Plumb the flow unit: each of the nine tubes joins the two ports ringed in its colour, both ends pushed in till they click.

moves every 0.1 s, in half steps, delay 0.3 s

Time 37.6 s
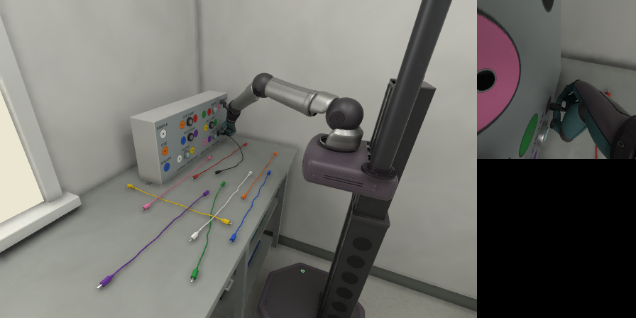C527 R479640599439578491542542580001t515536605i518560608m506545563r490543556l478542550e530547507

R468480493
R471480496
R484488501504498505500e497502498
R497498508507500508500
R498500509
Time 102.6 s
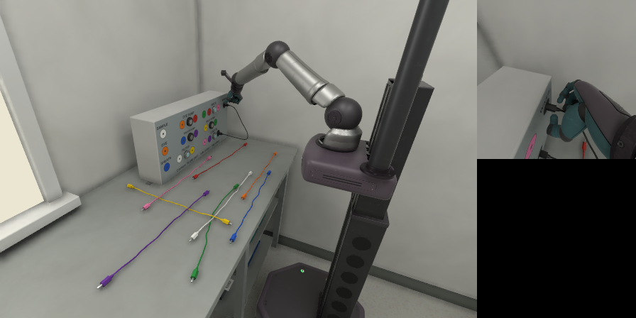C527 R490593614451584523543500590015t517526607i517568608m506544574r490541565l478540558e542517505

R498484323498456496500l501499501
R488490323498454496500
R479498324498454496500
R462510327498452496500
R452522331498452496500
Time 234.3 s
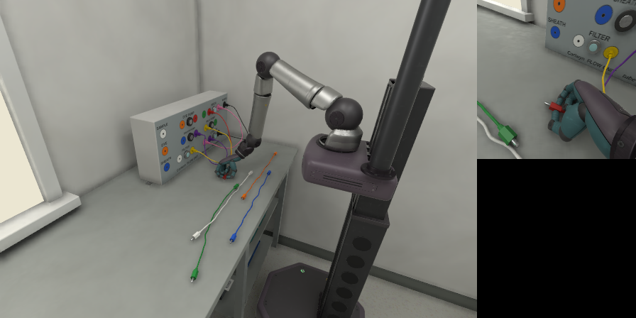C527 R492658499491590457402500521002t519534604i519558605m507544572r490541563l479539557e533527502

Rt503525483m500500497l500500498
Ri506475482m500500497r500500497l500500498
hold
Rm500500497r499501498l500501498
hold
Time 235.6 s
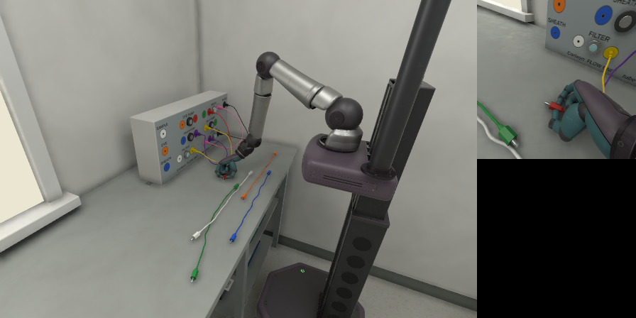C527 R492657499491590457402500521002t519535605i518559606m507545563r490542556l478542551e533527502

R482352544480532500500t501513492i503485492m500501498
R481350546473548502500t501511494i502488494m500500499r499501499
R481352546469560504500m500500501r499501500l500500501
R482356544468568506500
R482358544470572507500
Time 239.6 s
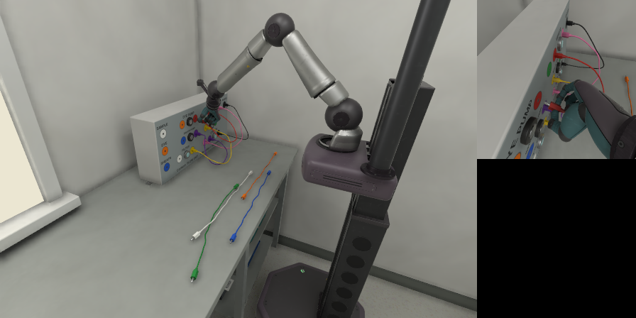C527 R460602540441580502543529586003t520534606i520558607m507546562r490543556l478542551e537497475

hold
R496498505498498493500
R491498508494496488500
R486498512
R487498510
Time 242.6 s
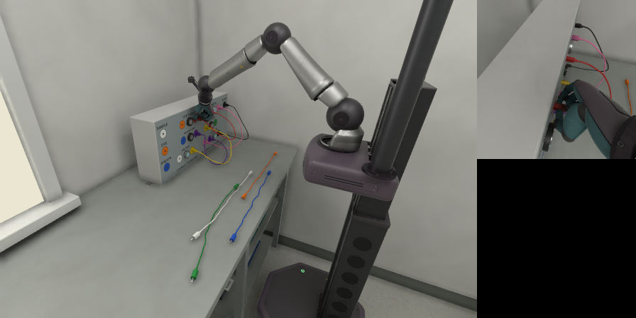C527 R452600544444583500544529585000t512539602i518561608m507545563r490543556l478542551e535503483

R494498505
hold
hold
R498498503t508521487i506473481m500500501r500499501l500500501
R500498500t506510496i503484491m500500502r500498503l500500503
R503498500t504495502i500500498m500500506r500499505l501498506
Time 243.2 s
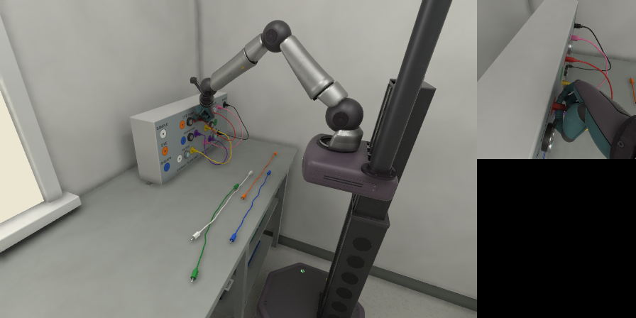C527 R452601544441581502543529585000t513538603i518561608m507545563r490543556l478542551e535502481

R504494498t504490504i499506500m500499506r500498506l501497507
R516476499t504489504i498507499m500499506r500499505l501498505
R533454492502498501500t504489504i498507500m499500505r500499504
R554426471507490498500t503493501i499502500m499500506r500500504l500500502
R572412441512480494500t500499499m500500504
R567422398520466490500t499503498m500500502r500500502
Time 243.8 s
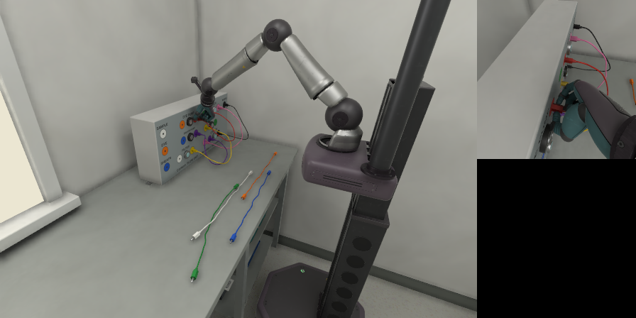C527 R453600544441580502543529585010t516530606i518565607m507544569r490541562l479539558e536500481

R555446364527456488500t499503499i500499500e558428396
R539474342530448487500e544444388
R532494334528444489500
R530512333526444492500
R529528334525444494500
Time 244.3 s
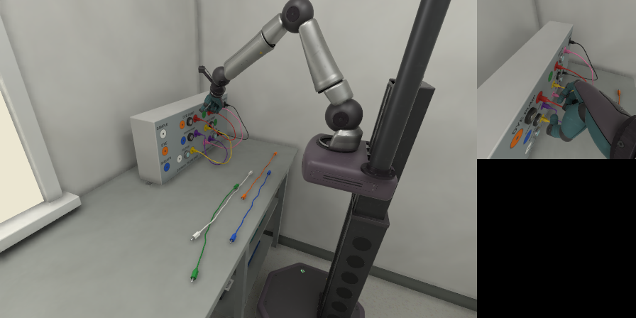C527 R465585530444583501529518594015t518526606i517567608m506544575r490540566l478539560e550485469

R526544339521444496500
R525558344517444498500
R522568347513446500500
R521572348510446500500
R520574347506446499500
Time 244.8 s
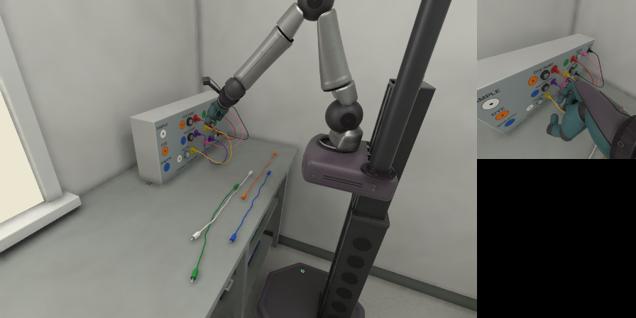C527 R471588494450586497490498599014t518527606i517567608m506544574r490540566l478539560e556478449

R518574346504446498500
R520574347501446496500
R518572349499446494500
R520574350498448493500
R516578352496450492500
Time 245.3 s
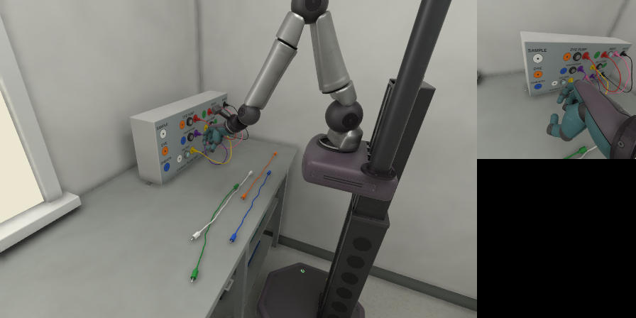C527 R475603462455588484453491588014t518527606i517567608m506544574r490540566l478539560e550482446

R511590358494454491500
R501602368494460491500
R494616385495470494500
R485620404496480495500
R484606431
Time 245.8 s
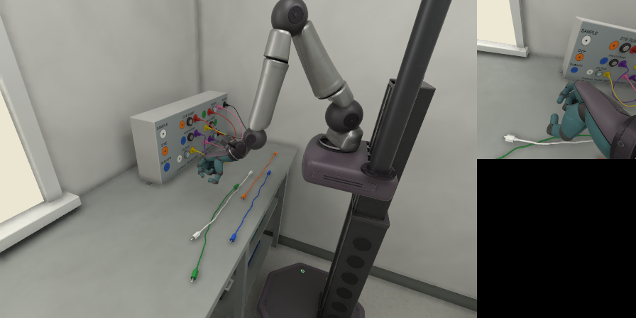C527 R478620429468590469424495565014t518527606i517567608m506544574r490540566l478539560e536491441

R486582452498494499500
R494548475
R497522490
hold
hold
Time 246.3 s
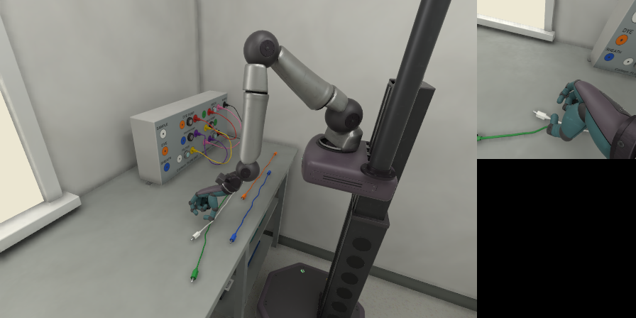C527 R476643410477590463415500553014t518527606i517567608m506544574r490540566l478539560e519512434

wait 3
R502496504
hold
hold
R502498501
hold
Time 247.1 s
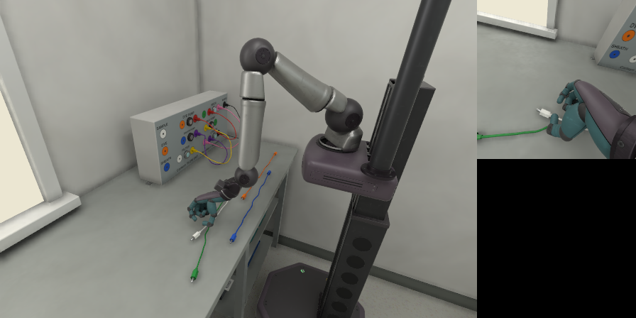C527 R475646408477590462415500552014t518527606i517567608m506544574r490540566l478539560e517515433

hold
R502514494500502500500
R500528487500504500500
R497542480500506500500
R496546479
R494544481
R496538485
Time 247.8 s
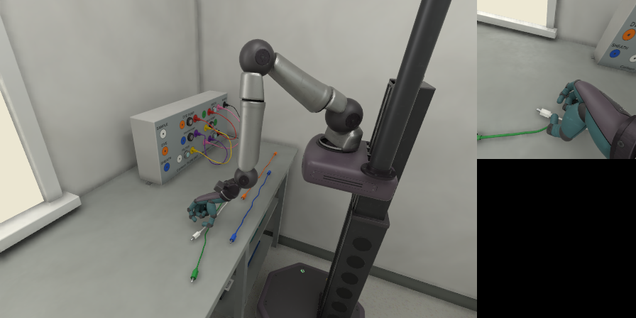C527 R475648408477590463415500553014t518527606i517567608m506544574r490540566l478539560e516517432

R497524490
hold
hold
hold
Rt500504500i501495500
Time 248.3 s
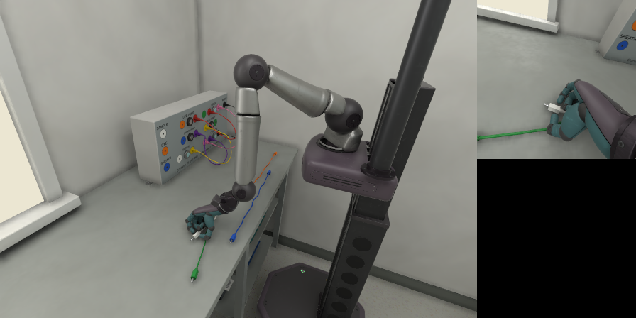C527 R473657404476590463416500554014t518527606i517567608m506544574r490540566l478539560e513526428

hold
Ri501495500
Rt499503500i500495500
Ri500495500
Rt499502500i500495500
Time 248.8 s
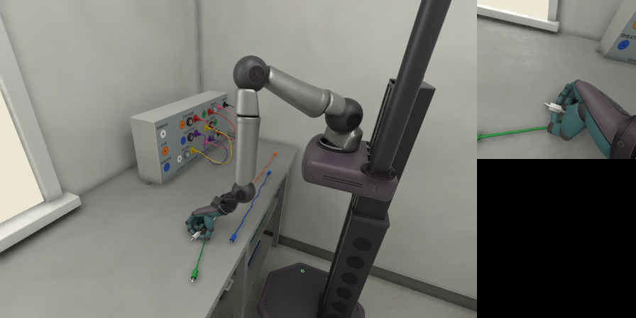C527 R473657404476590463416500554009t518530606i518563608m506544574r490540566l478539560e513526428

Rt500504498i501494498m500500499r500500499l501500499
Rt502517491i504484490m500500497r500500497l501500498
Rt504527483i506475481l501500497
Rt504529480i506474479m500500497r500500497
Rm500500497r500500497l501500497
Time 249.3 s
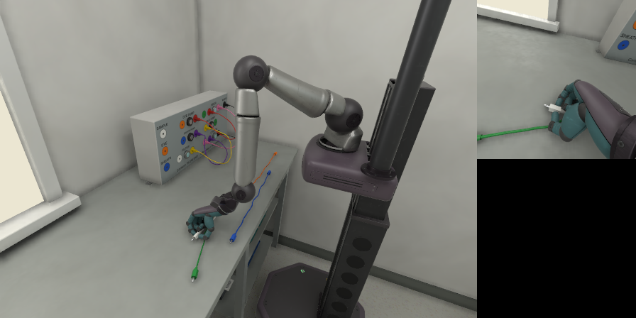C527 R473657404476590463416500554005t517532606i518559608m506544574r490540566l479539559e513526428

Rm500500497r500500497
Rm500500497r500500497l500500498
Rm500500497r500500497l500500498
hold
Rt504528479i506473479m500500497r500501497l500501498
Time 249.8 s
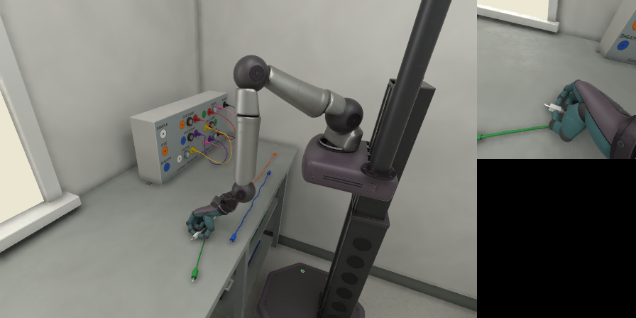C527 R473657404476590463416500554003t518534606i519558607m506544569r490540561l479539555e513526428

hold
Rm500500497l500501498
R503488500498500503500
R503464500492500507500m500501498r499501499l500501499
R503426500486502509500
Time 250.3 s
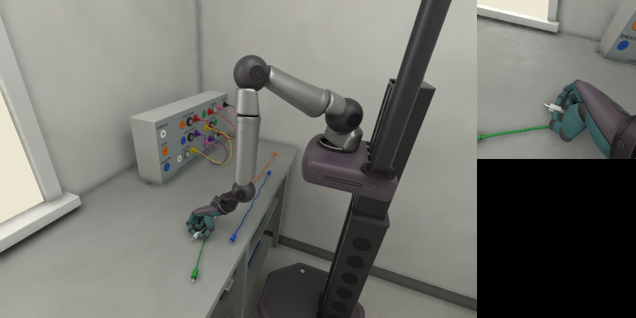C527 R473657404476590463416500554003t518534607i519559607m506544565r490541557l479540552e513526428

R502386501479504514500
R498354499476510515500t503525481i506474478r500502499l500501499
R494338495478516516500t503521485i506476482m500501499
R489332492482522514500t502517489i505480486
R487330490486528512500t502520486i505478483
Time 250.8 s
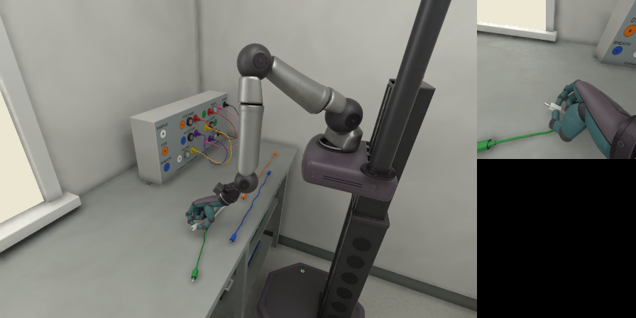C527 R473644403470585456417500556002t518535606i518559609m506545562r490542556l478541551e515519432

R486330489487532510500t502523484i506476480m500500501
R484330488487534510500t503525482i507474478
R484330488489534512500t503526480i507473476
R484330488490534510500t503526481
R484330488492534511500t503525483i507474478
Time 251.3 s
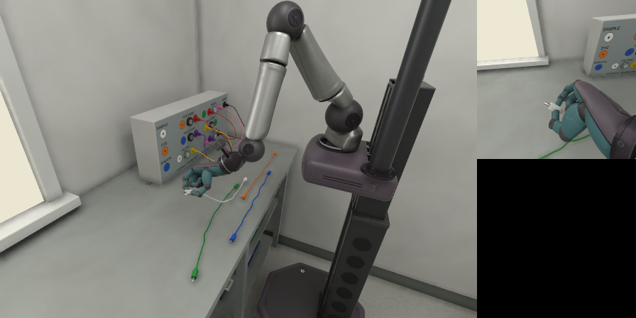C527 R469608402454576454429500570003t518535606i518559609m506546562r490543555l478542550e534493436

R484330488492534511500t503525482
R484332488492534511500t502522485i506475480
R483332490493534512500t501519488i505478483m500500499
R484332491493536512500t500515491i504481487r500501499
R482332497495538514500t500513493i503483489
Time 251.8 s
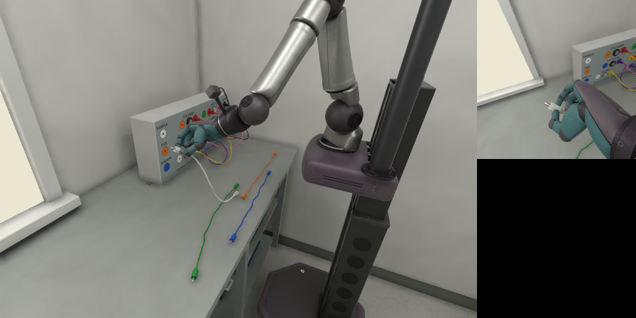C527 R464572399438568462448500585003t518535606i518559609m506546563r490543555l478542550e558478437

R482362524496542509500
R481416566498548506500t501516490i504481486m500500501r500499500
R483486602500548500500t502520487i504479483
R487552620502540494500t502523485i504477481
R492596624500530490500t503525483i506475479
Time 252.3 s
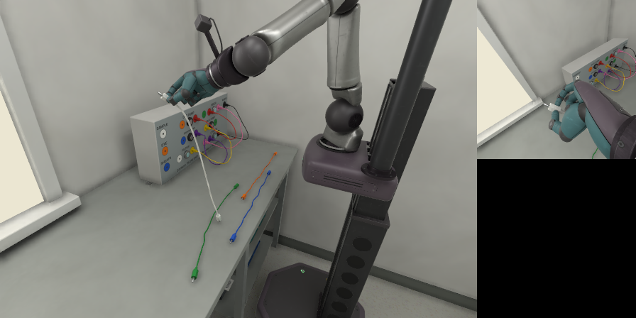C527 R460539400424562479473500596003t518534607i520558609m506546562r490544555l478542550e568474438

R496616622501524488500
R498622619500522487500t502521487i505478483m500500499r499501499
R501622618500522487500t501517490i504481486m500500498l500501499
R500620620500522487500t500512493i503485489
R500618623500522487500t501514492i504484488m501500500l501500500
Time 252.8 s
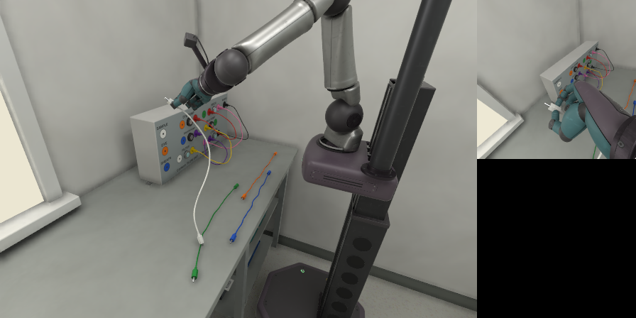C527 R457552425425566499499500600003t518534606i518558608m506546563r490543555l478542550e563476439

R499616624500522487500m500500501r500500501l501499501
R499614624500522487500t501516491i504483487
R498612626497522488500
R500610627497524488500t501517490i504481486
R500612627497524488500t501520488i505479484
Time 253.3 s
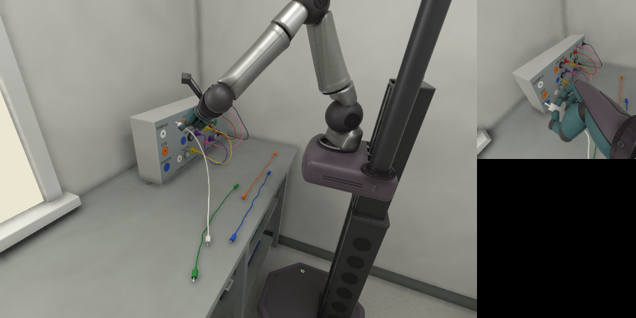C527 R456578451432572510514500599003t518534606i518558608m507546562r489544555l478542550e550481441

R500612627497524488500t502523486i506477481m500499501
R500612627497522488500t503525483i506475478
R498610626494522488500t503527481i507473476
R494612621496520489500e430586547
R484614611494518491500e431596546
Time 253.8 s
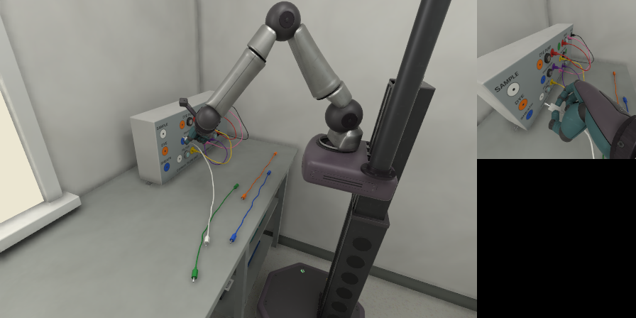C527 R456602478441579519531500595003t518534606i518558608m506545562r490544555l478542550e534492447

R473614592498514493500e433604542
R462612574498510496500e438612539
R459602554500506497500
R460586537
R472558521
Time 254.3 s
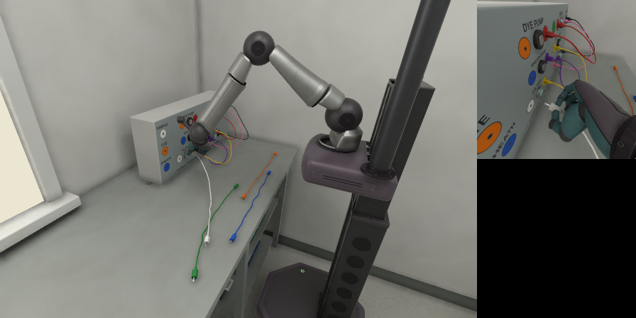C527 R452627501450583524544500590003t518534606i518558608m506545563r490544555l478542550e520510457

R484530511
Rt503525483i507474477
Rt502521487i506477481m500501499r500500499
Rt501517490i505480484m500501498r500501498l500501499
Rt500513493i504483488
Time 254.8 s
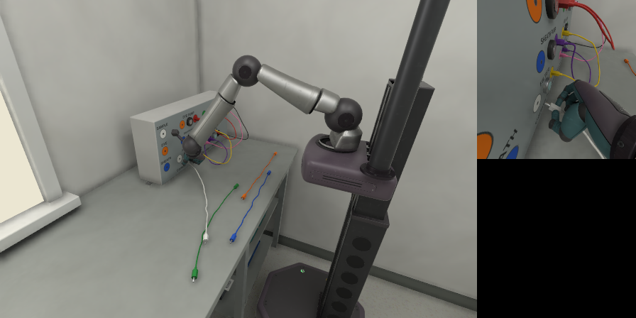C527 R446642508452584525545500589002t518534606i518558608m506545563r490544555l478542550e512528462

R504494498t500512494i504485489r500500499
R516476492m500500501r500500501l500499501
R530454483500496500500
R546436469498482499500
R556432459498464496500
R549454454496444492500t500516492i504483487r500499500l501500500
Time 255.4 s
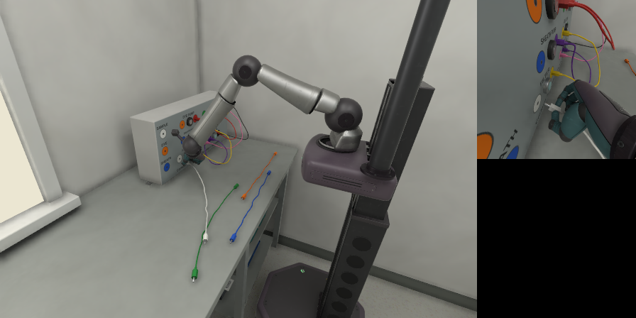C527 R446641507452584525545500589004t518533607i518558608m506546561r490544554l477543550e512527462

R539484454498430489500t500517491i504481486
R528514456498424489500t501519489i505480484
R521532456500422487500
R518554459500426487500t500515492i503483487
R516574465500434490500t500512494i504485489
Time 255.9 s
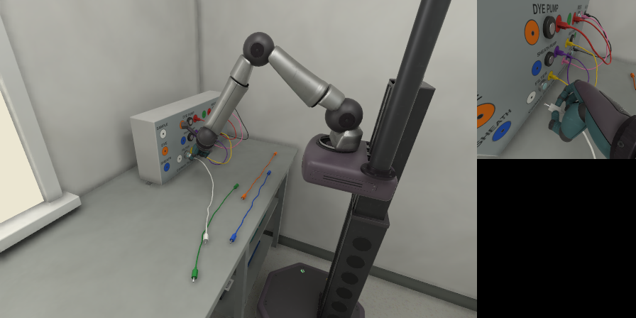C527 R455630499449586510519500598004t518533607i518558608m506546562r490543555l478542550e520510459

R512590474500452493500t500516492i504483487
R508592483500470497500t501519489i504480484
R503584492t501522487i505478482
R502570497t501520489i505479484
R502546501t500515492i503483487m500500499r500501499
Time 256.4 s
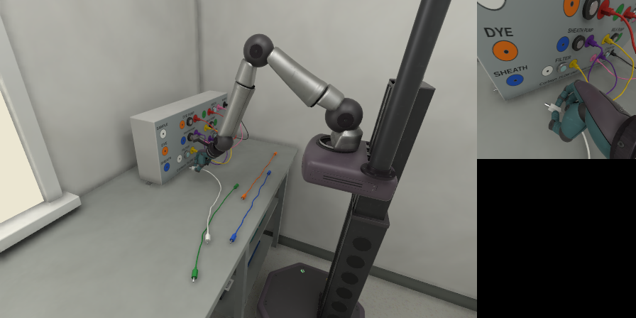C527 R459642490458590486470500595004t518533607i518558608m506546562r490543555l478542550e519514466

Rt500512494i503485489
Rm500499500
Rr500500501
R503498500
hold
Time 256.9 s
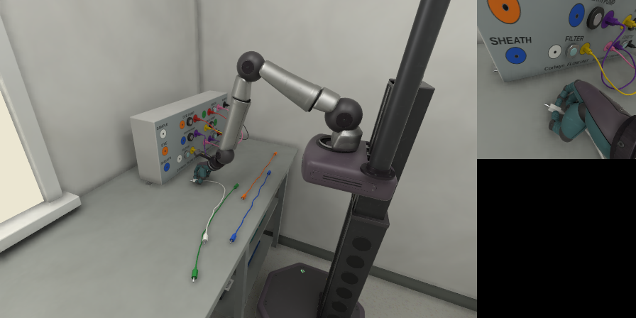C527 R459656489459590484464500593004t517533607i519558608m506546561r490544555l478542550e515526471

hold
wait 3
Rt500507497i501492495
Rt501500500i500499500
Rt500498500i500502500
Rt500495500i500504500
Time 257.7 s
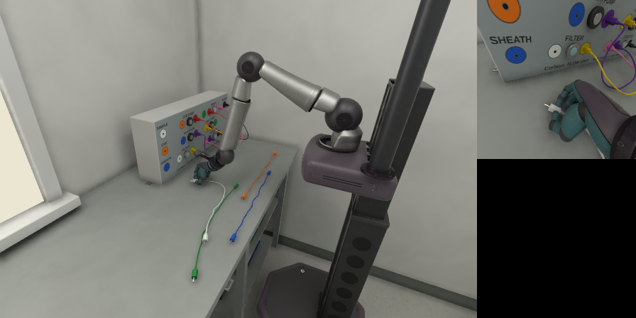C527 R459656488459590484464500593003t517533607i519558608m506545562r490544556l478542550e515526471

Rt499492501i499509499m500499503r500499502l500499501
Rt499495500m500499506r500498506l501498505
Rt500499499i499505500m500501507r500499504l500499504
Ri500501500m500500506r500497504l501498504
R506490502m500500506r500499504l501499504
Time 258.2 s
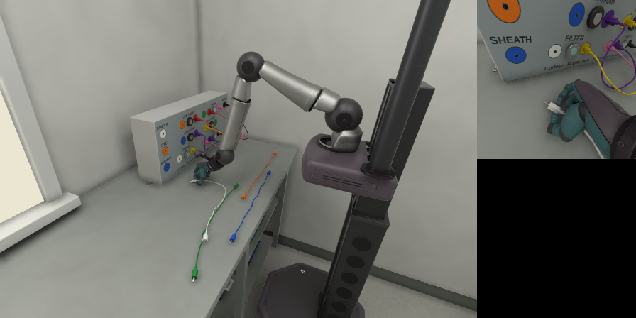C527 R459656488459590484464500593013t517527608i518564608m506544563r490543557l478541551e515526471

R512476504r500499504l501499504
R520460507m500500503r500500502
R526448509r500500502
R527446510l500500501
R526450509
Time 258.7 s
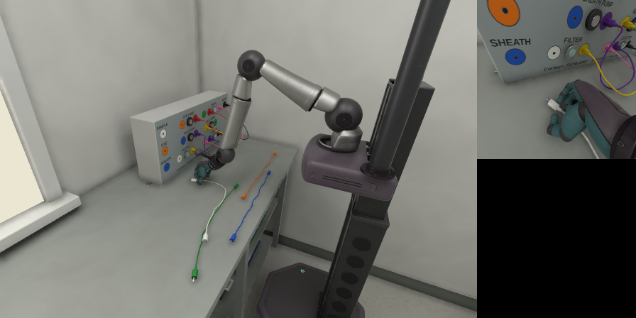C527 R460654489459590484464500593014t517527606i518567608m506544573r490541564l479539558e515525471

R520462507
R512478504
R506490502
hold
hold
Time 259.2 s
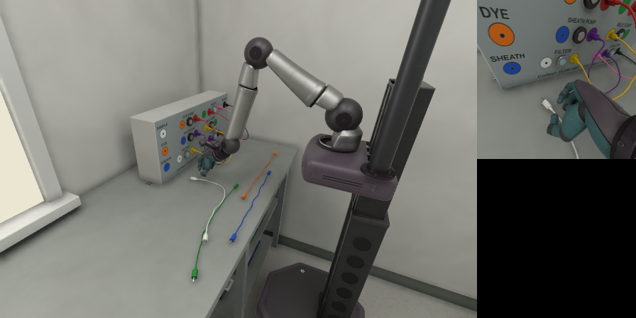C527 R464644491459590484464500593014t517527606i518567608m506544574r490541566l479539559e521515472

hold
hold
hold
R500500500512510504500
R499502502524522508500
R495504504533540510500
